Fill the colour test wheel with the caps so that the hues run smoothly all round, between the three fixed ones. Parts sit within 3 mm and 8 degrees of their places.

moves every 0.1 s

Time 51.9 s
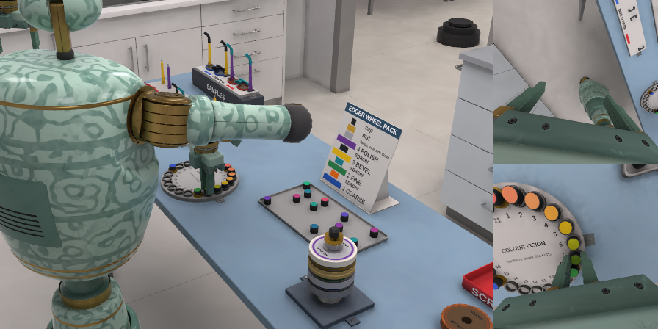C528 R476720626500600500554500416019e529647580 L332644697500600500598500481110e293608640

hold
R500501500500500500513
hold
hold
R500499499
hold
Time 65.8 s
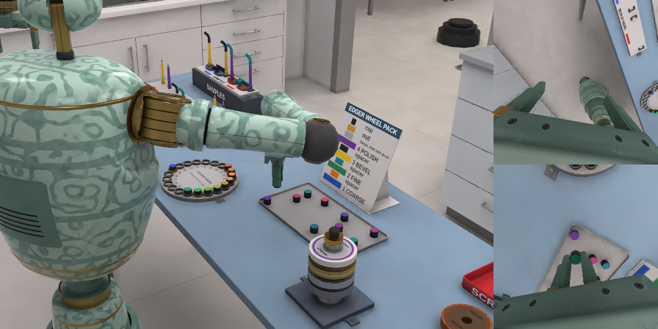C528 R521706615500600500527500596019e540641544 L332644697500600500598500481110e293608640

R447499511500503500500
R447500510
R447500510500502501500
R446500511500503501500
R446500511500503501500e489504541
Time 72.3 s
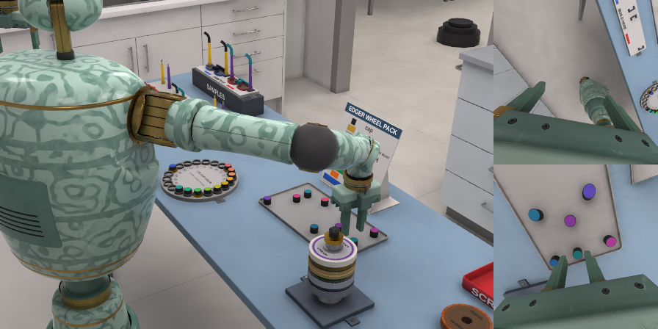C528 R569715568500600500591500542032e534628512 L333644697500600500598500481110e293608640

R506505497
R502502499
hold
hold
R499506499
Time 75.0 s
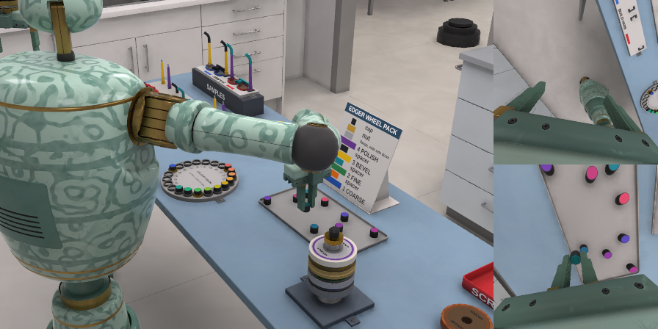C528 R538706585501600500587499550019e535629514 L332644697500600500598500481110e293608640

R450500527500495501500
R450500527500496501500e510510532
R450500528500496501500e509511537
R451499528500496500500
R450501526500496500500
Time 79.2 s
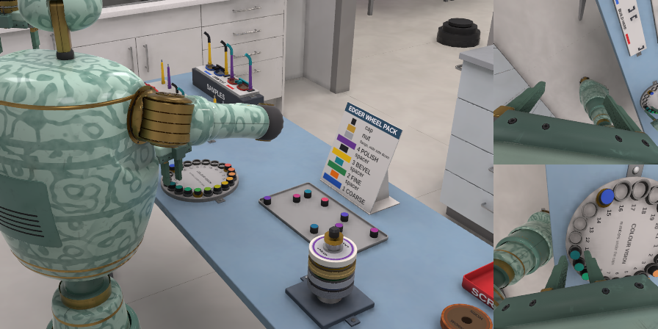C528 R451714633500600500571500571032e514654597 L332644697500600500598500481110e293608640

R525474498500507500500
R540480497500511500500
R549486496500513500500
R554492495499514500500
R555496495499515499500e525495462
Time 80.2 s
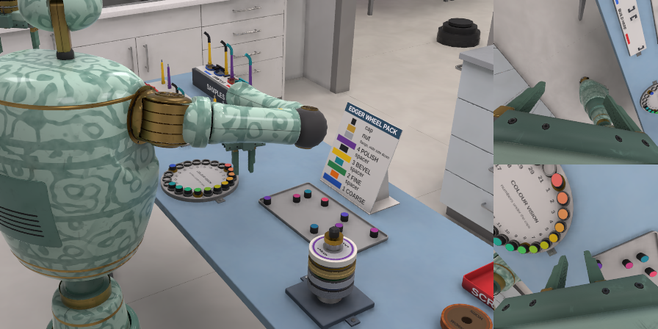C528 R504706629500600500595500530032e536643566 L332644697500600500598500481110e293608640

R556500496500514499500
R555501496500515500500
R555503495500515500500
R555508495500514499500
R553513496500514499500
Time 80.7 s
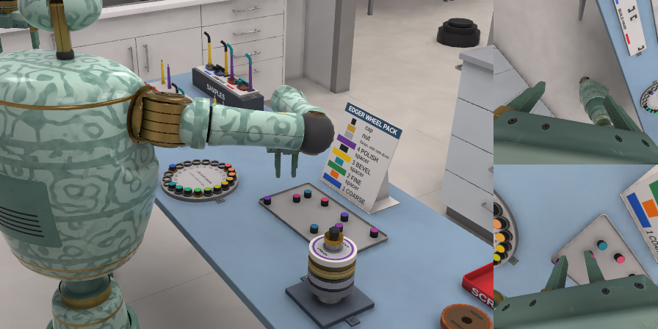C528 R533709627500600500600500505032e539641556 L332644697500600500598500481110e293608640

R545516497500513499500
R536517498500512500500
R524514499500509500500
R514511499500506499500
R506506500
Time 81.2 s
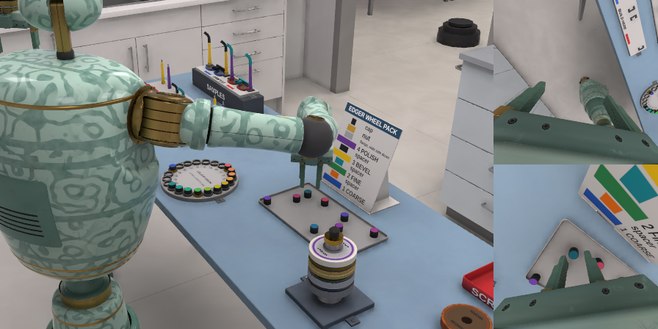C528 R547716626500600500599500488032e538644556 L332644697500600500598500481110e293608640

hold
hold
hold
R496503499
R494507499
R495509499500501500500
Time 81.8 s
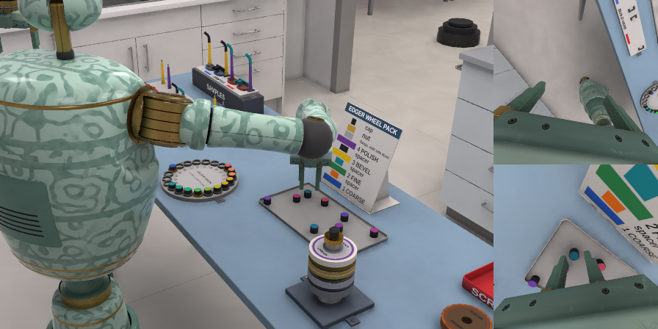C528 R546718626500600500599500488032e538645556 L332644697500600500598500481110e293608640

R498508499
R499508500
R500507500
hold
hold
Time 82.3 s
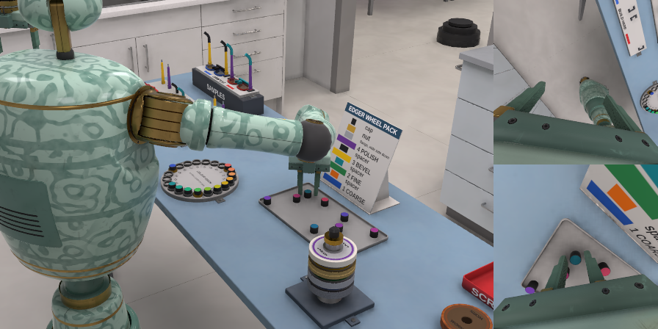C528 R546721626500600500599500487032e538647556 L332644697500600500598500481110e293608640

hold
R499500500500500500468
hold
hold
R500499499
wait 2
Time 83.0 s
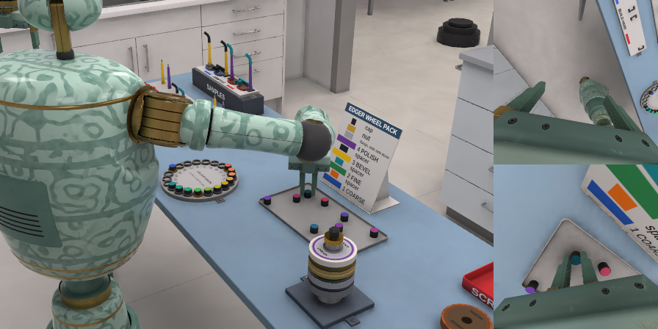C528 R546721626500600500599500487019e538647556 L332644697500600500598500481110e293608640

R500500500
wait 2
R500489500
R498478500500499500500
R488471501500497500500
R475471503500495500500
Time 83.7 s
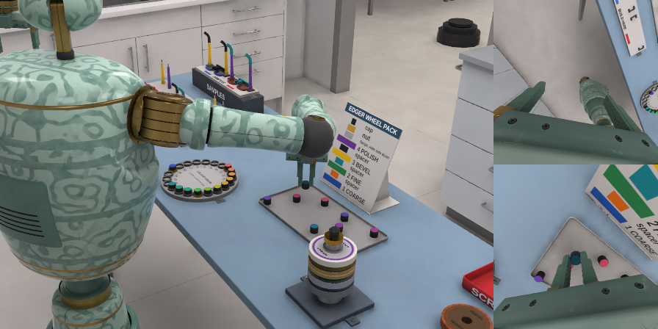C528 R542713626500600500599500490019e538644555 L332644697500600500598500481110e293608640

R461476505500492500500
R451483506500490501500
R445490507500489501500
R443495507500488501500
R443498507500488500500
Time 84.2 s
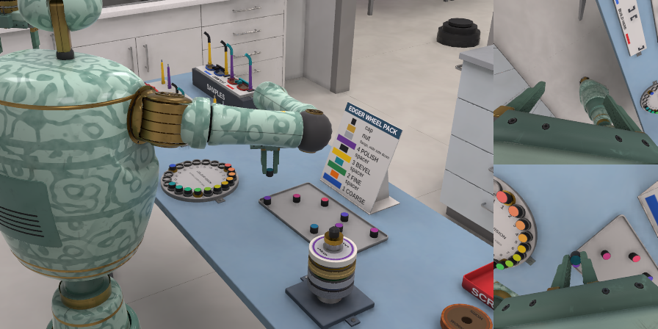C528 R516706630500600501600500509019e538642559 L332644697500600500598500481110e293608640

R443500507500489500500
R443500508500489501500
R443500507499489501500e489500533
R444500507500489501500e485501536
R444499507500489500500e482504537
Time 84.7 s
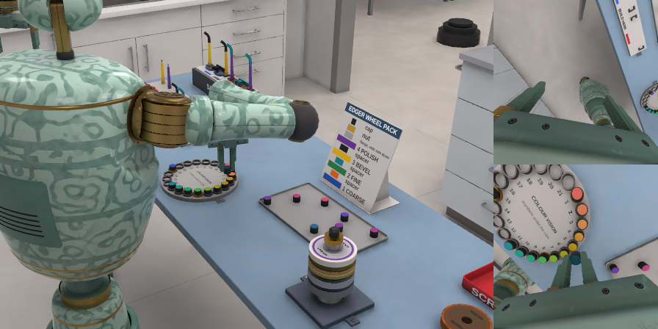C528 R486706634500600500596500528019e532644575 L332644697500600500598500481110e293608640

R443500507500489500500
R444501508500489500500
R444505508500488501500
R445508507500488501500
R452511505501490501500
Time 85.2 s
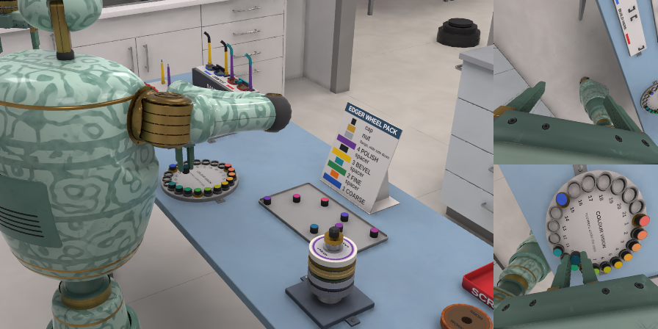C528 R457709638500600500588500548019e518647596 L332644697500600500598500481110e293608640

R461512504501491501500
R473511503500493501500
R483508502500495500500
R493504501
R498502500
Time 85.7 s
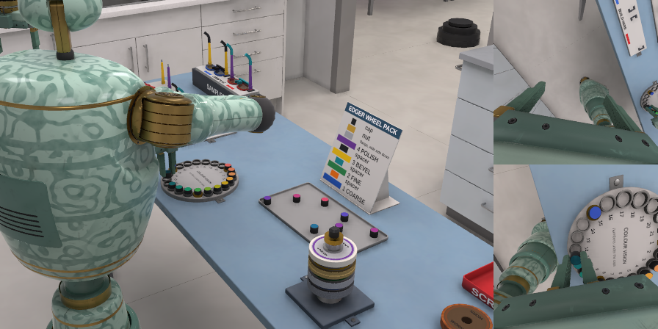C528 R447713639500600500583500555019e509651603 L332644697500600500598500481110e293608640

hold
hold
R500504500
R500509500
R500511499
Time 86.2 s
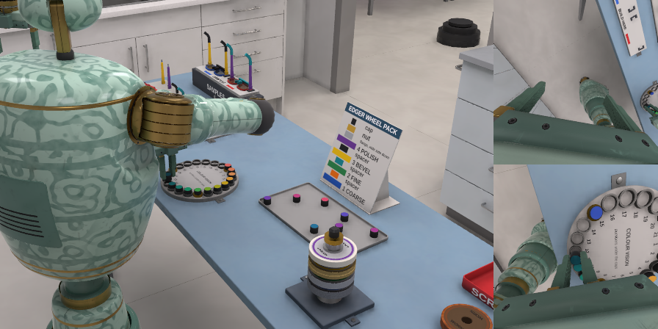C528 R447716639500600500583500555019e509653602 L332644697500600500598500481110e293608640

R500510499
R500509499
R500508500
R500506499
hold
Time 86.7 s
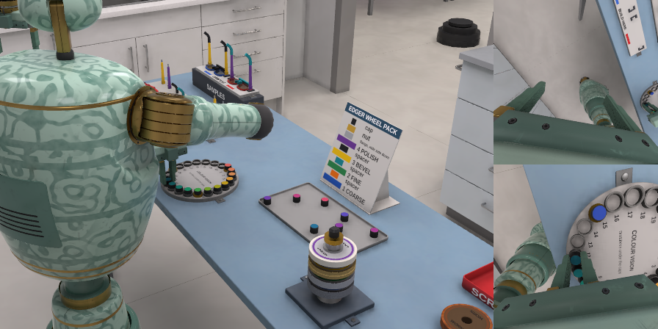C528 R446720639500600500583500555019e508655602 L332644697500600500598500481110e293608640

hold
hold
R501501499500500500513
hold
hold
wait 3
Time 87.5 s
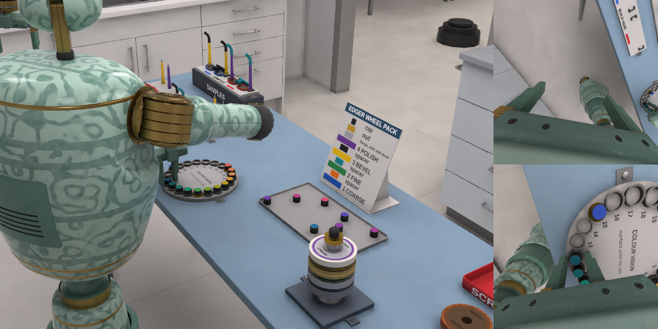C528 R447720639500600500583500555032e508656601 L332644697500600500598500481110e293608640

R500489500
R502478499e504489501
R511472493500501500500
R524474485499502500500
R537479478500503500500
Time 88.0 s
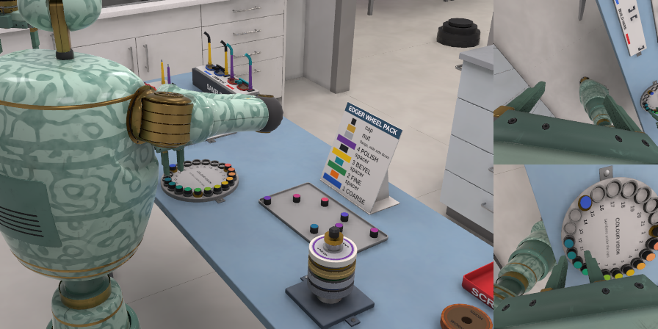C528 R453709635500600500584500554032e514649599 L332644697500600500598500481110e293608640

R546486474500504500500
R550493471499505500500
R551497470499505500500
R551499470500505500500
R551500470500505500500
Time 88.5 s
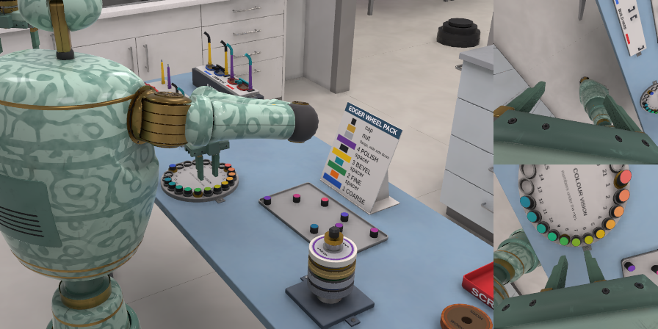C528 R479706621500600501589500546032e532644575 L332644697500600500598500481110e293608640

R551500470499505499500
R551500470499505499500
R551500471499504500500
R551500471500504500500
R551500471500505499500
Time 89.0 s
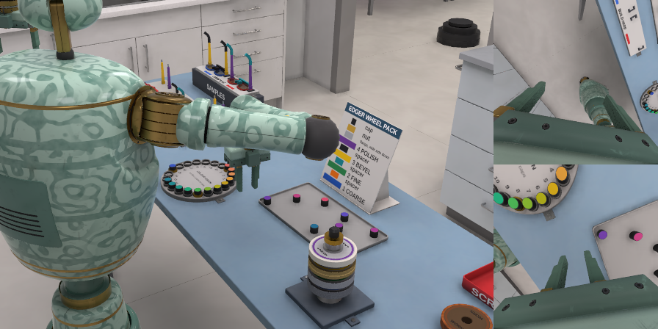C528 R506706605500600501592500539032e540639545 L332644697500600500598500481110e293608640

R550500471500505499500
R550501471499505500500
R550503471499505500500
R550507471500505500500
R548511472500504499500
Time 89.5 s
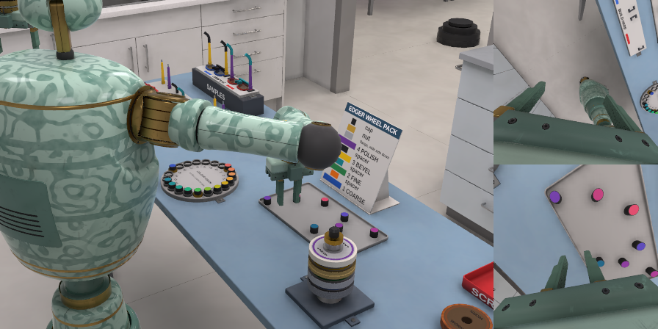C528 R532708590499600500595501530032e538633522 L332644697500600500598500481110e293608640

R542515476500504499500
R534516481500504499500
R523515487500503500500
R514511492500502500500
R506506496
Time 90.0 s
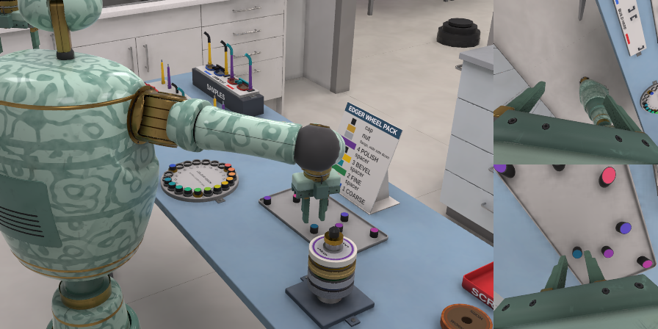C528 R546716582499600500597501526032e536631517 L332644697500600500598500481110e293608640

hold
hold
hold
R501506500
R502512499
R501514499
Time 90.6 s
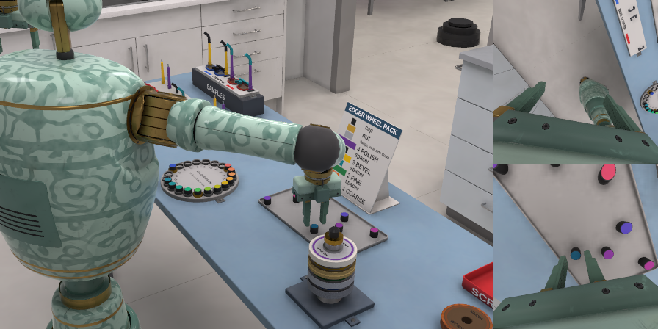C528 R546718582500600500597500525032e536632517 L332644697500600500598500481110e293608640

R500511500
R500506500
hold
hold
hold
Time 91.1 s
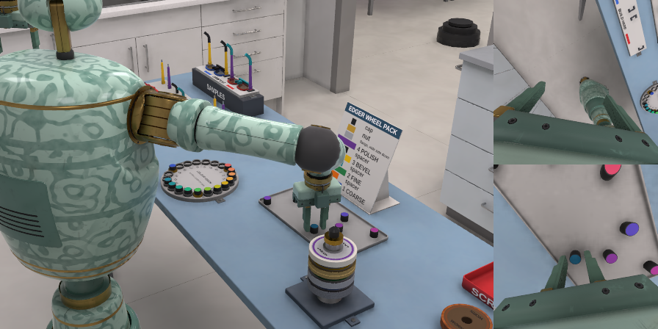C528 R547721582500600500597500525032e537633519 L332644697500600500598500481110e293608640

R500500500500500500468
hold
hold
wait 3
R499490500
R498479501
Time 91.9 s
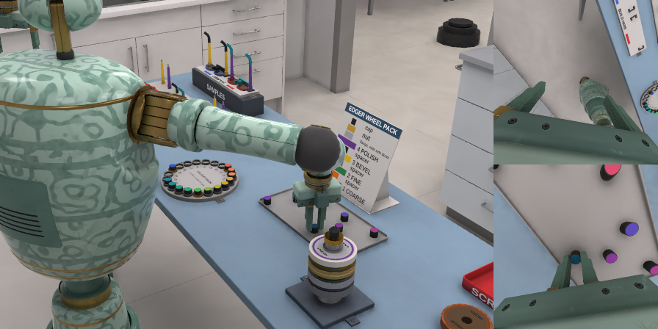C528 R546720582500600500597500525019e536632518 L332644697500600500598500481110e293608640

R491472505
R480471512500498500500
R468476520500497500500
R459483525500496500500
R455490528499496500500
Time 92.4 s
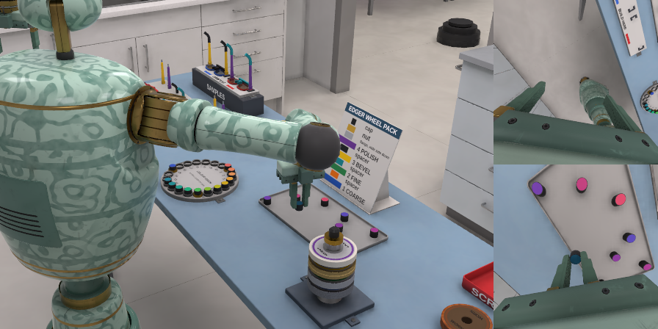C528 R534707590500600501596500529019e537632520 L332644697500600500598500481110e293608640

R454495529500495500500
R453498529500495501500e507512538
R453499529500496501500
R453499529500496500500
R453500529500496500500
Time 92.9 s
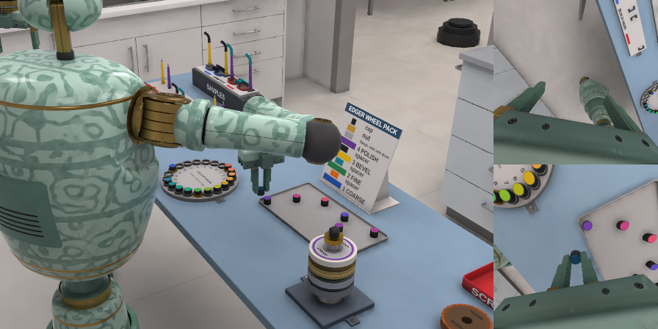C528 R510706605500600500593500536019e540639541 L332644697500600500598500481110e293608640

R453500529500496500500
R453500529500496501500
R453500529501495501500
R453499529501495501500
R453499529501496500500
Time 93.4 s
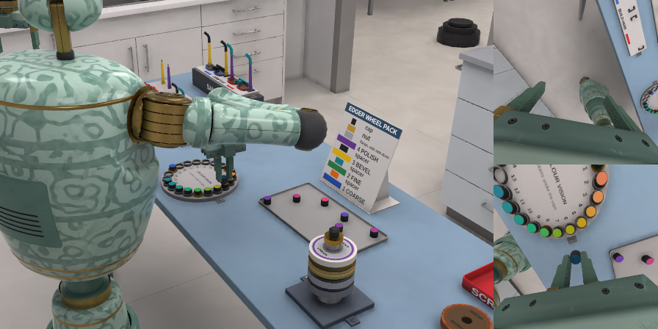C528 R485706621500600500590500544019e535644568 L332644697500600500598500481110e293608640

R453500528500496500500
R453501529500496500500
R454502529500496501500
R454505529501496501500
R455508528501495500500
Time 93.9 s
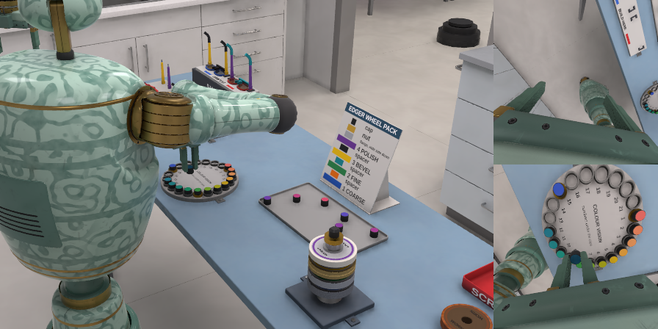C528 R461707636500600499587500550019e520647594 L332644697500600500598500481110e293608640

R460511524501496500500
R468512520501496501500
R478511514501497501500
R487509508
R494505503
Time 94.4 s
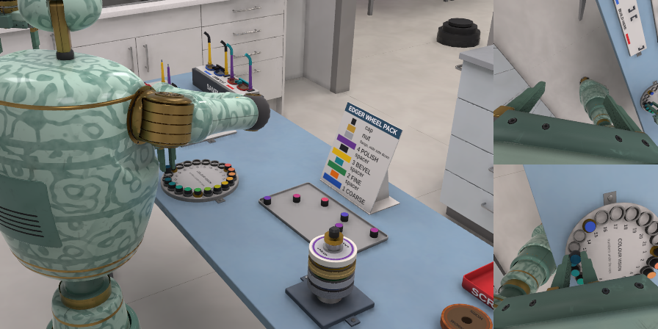C528 R445713645500600500584500555019e505651605 L332644697500600500598500481110e293608640

hold
hold
hold
hold
R500504500
R500509500
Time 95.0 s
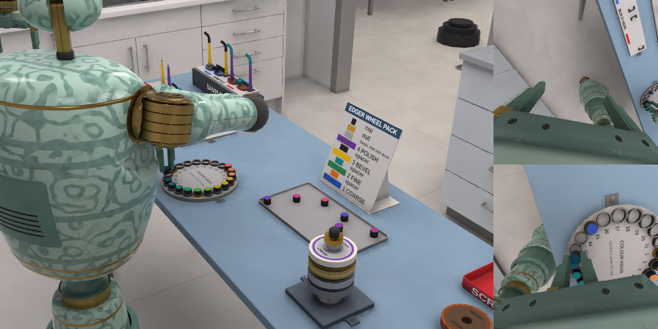C528 R445714646500600500583500555019e505652605 L332644697500600500598500481110e293608640

R500511500
R500510500
R500509500
R500508499
R500505499
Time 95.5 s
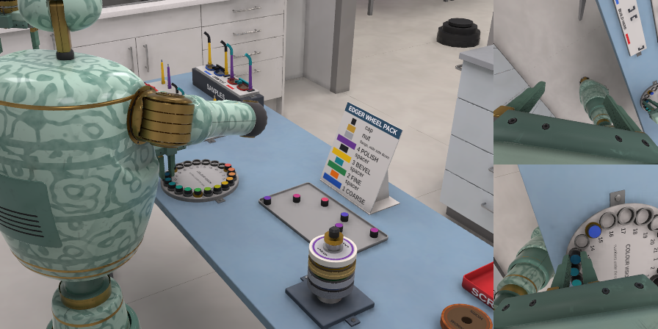C528 R445719646500600500583500555019e504655604 L332644697500600500598500481110e293608640

hold
hold
R500501499500499500513
hold
R501501500500500500500
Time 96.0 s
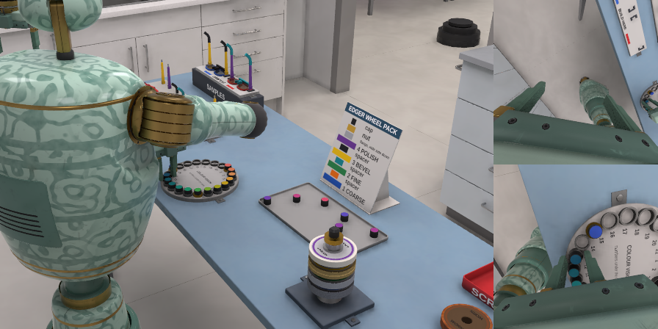C528 R445720646500600500583500556032e504656604 L332644697500600500598500481110e293608640

hold
R500499500
hold
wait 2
R500489499
R502479498
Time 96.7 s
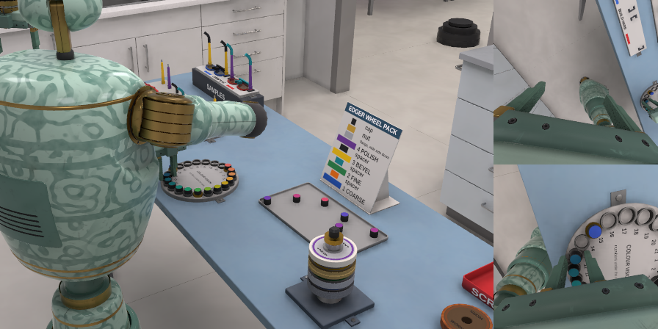C528 R445718646500600500583500555032e504655604 L332644697500600500598500481110e293608640

R512474495500503500500e513485496
R523475489500507500500e522484489
R536479483500510500500e532484479
R545486478499512500500e537487470
R549492475499513500500e537491463
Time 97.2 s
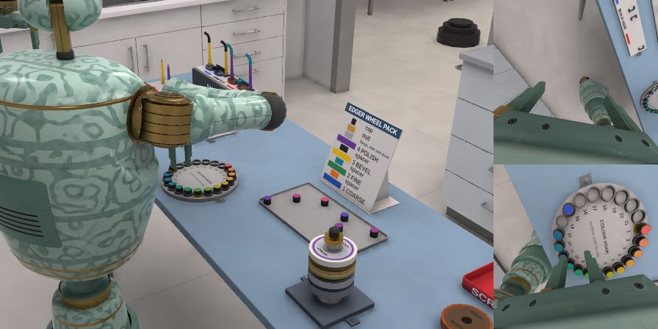C528 R459707639500600501590500544032e518647596 L332644697500600500598500481110e293608640

R549496473499514500500
R549499472500514499500
R549500471500513499500
R548500470499513500500
R547500470499513500500
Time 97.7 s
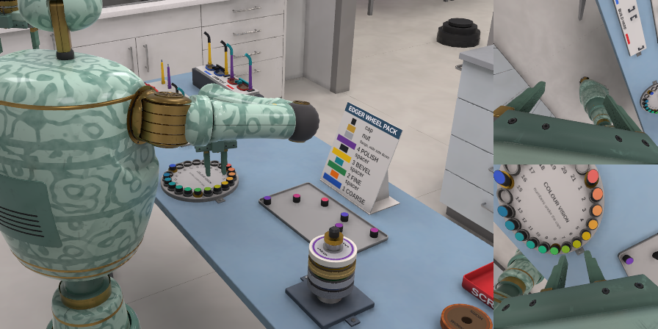C528 R484706625500600501598500521032e534643572 L332644697500600500598500481110e293608640

R546500469499513500500
R546500468500514500500
R545500467500514500500
R544500466499513499500
R543500466499513499500
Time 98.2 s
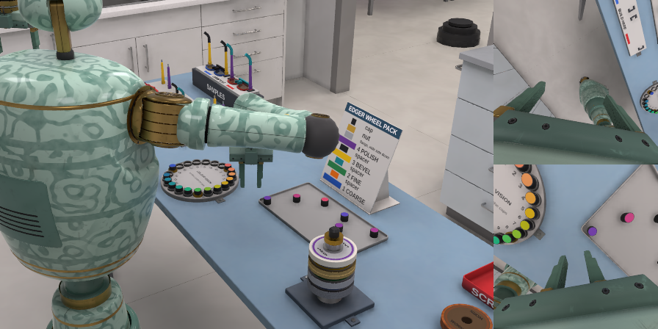C528 R508706608500600500600500497032e540638544 L332644697500600500598500481110e293608640

R543500465500513500500
R543500464500513500500
R542500463499513499500
R540499462499514499500
R540499461500514500500
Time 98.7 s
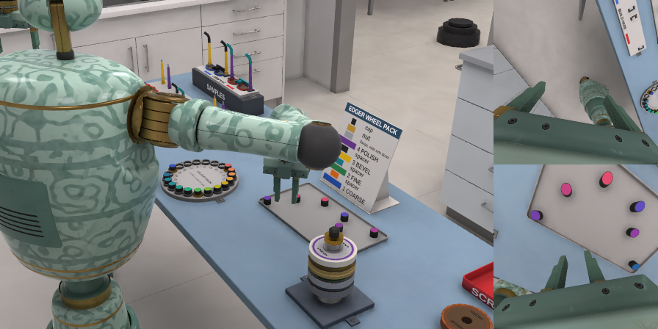C528 R530706589500600500596500473032e537631520 L332644697500600500598500481110e293608640

R539501461500513500500
R538504460500513500500
R537508460500513500500
R535512461500513500500
R529516466499512499500e493498488
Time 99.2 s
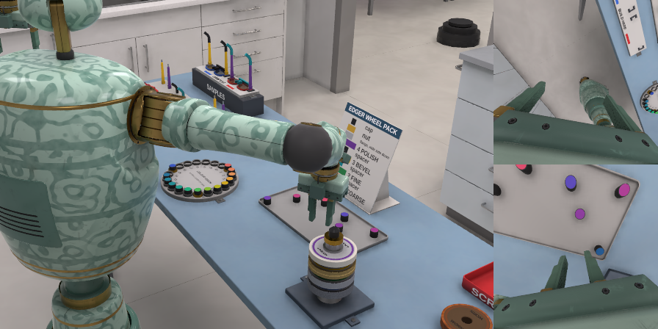C528 R550709569499600501587501451032e530625505 L332644697500600500598500481110e293608640

R523517472499511499500
R516514481500509500500
R510510488500506500500
R504506494
R501502498500501499500
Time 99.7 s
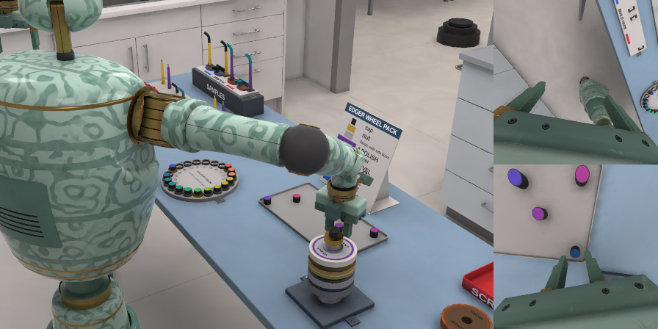C528 R558716559500600500580500439032e529625503 L332644697500600500598500481110e293608640

hold
hold
R500505501
R500511502
R499513502
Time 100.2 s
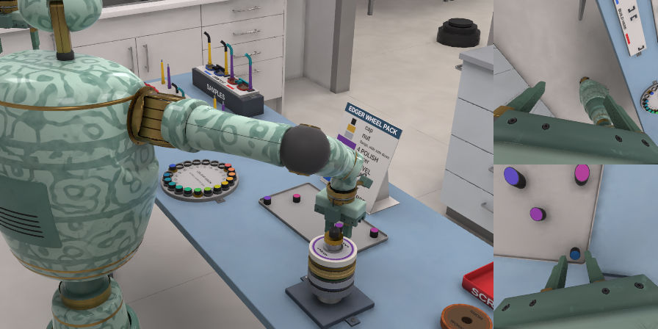C528 R558718560500600500579500439032e530626504 L332644697500600500598500481110e293608640

R500511500
R500506499
hold
hold
hold
R500500500500500500468
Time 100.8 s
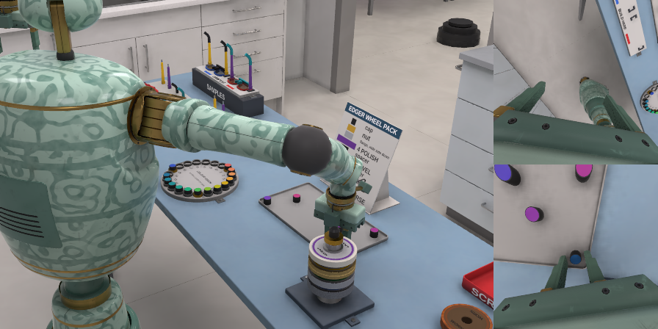C528 R558721560500600500579500439032e531626505 L332644697500600500598500481110e293608640

hold
hold
hold
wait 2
R500489500
R498479501
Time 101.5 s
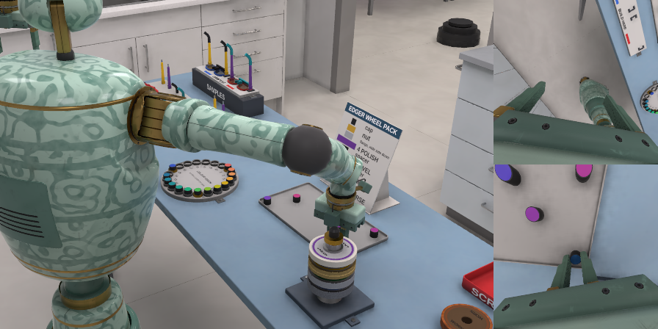C528 R558720560500600500579500439019e530626505 L332644697500600500598500481110e293608640

R491472507500498500500
R481471515500496500500
R470476525500494501500
R462483531500493501500
R458490535500493500500
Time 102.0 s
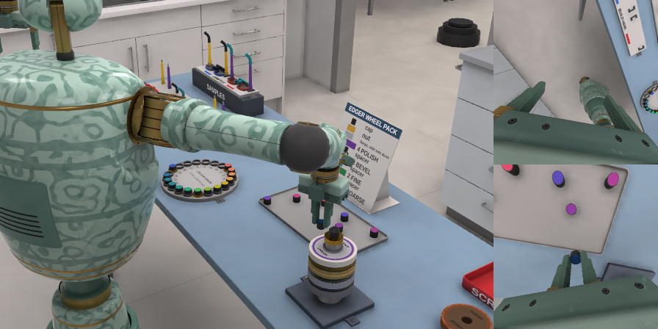C528 R546707569500600500584500446019e530624504 L332644697500600500598500481110e293608640

R457495536500493500500
R456498536500493501500
R456500536500492501500
R457500535500492500500
R457500535500493500500e513517541
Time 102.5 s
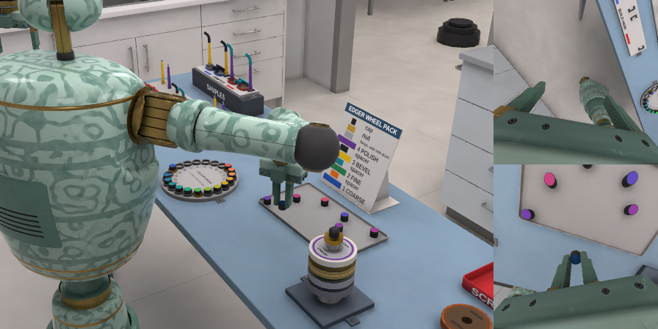C528 R524706588500600500590500457019e537632519 L332644697500600500598500481110e293608640

R456500535500493500500e511515547
R457499536501492500500
R456500536500492501500
R456500536500493501500
R457500535500493500500
